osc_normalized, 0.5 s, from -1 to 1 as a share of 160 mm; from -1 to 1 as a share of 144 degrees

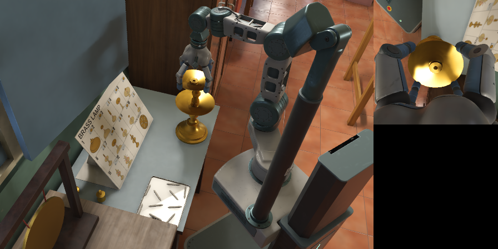R 486 56 339, 0 1 -100, 100 8 0, 125, tips 0 -72 157, 71 0 158, 0 73 158, -73 0 158. Base. Camera -376 748 1217, 55 -43 -72, -56 -83 7

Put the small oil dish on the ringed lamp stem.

[0.075, -0.167, -0.016, 0.002, 0.001, 0.052, -0.38, 0.000, 0.000, 0.000, 0.000, 0.000, 0.000, 0.000, 0.000, 0.000, 0.000, 0.000, 0.000, 0.000, 0.000, 0.000]
